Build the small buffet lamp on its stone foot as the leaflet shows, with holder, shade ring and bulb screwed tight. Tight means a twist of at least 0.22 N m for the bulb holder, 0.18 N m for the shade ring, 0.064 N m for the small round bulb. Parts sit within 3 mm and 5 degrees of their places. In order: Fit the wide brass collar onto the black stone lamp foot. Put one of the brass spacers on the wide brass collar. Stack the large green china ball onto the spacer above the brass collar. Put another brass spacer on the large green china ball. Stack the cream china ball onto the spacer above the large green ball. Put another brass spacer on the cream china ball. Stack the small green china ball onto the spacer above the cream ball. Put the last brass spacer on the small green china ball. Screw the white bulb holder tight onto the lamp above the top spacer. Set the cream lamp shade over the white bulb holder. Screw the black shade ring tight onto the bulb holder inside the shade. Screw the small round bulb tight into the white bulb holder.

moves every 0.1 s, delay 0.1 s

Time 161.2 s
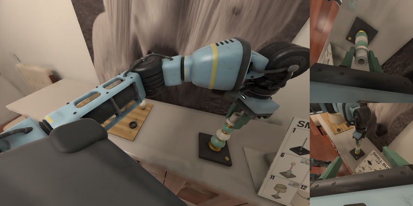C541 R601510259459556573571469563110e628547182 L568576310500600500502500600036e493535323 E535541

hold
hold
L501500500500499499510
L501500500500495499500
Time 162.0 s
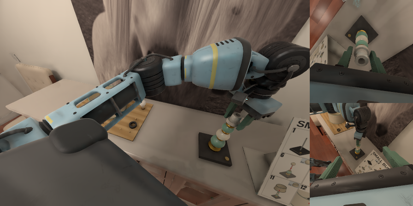C541 R601510259459556573571469563110e628547182 L568576310500600500466500594046e493535322 E535541

L500500500500448500500
L500500500500449500500
L499500500499449500500e497495501
L500500500499448500500
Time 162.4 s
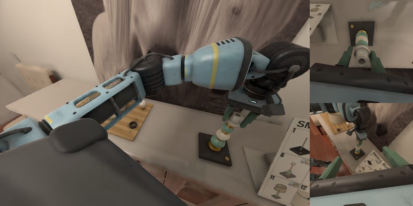C541 R601510259459556573571469563110e628547182 L568576310500600500410500543046e493535322 E535541

L500500500500448500500
L500500500500449500500
L500500500500449499500
L500500500500449499500
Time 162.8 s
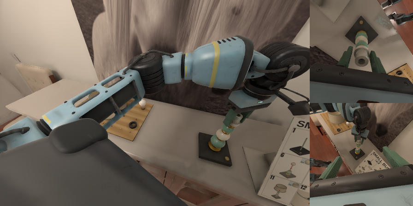C541 R601510259459556573571469563110e628547182 L568576310500600500405500468046e493533322 E535541

L500500500499449500500
L500500500499448500500
L500500500500448500500
L500500500500449500500
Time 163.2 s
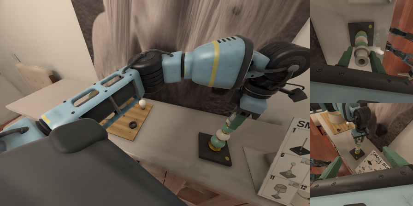C541 R601510259459556573571469563110e628547182 L568576310500600500455500411046e493532322 E535541

L500500500500449500500
L500500500500448500500
L500500500500448500500
L500500500499449499500
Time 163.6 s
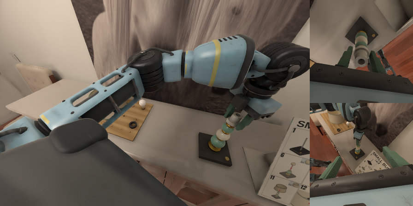C541 R601510259459556573571469563110e628547182 L568576310500600500530500405046e493531322 E535541

L500500499499449499500
L499500500500448500500
L500500500500448500500
L500500500500449500500
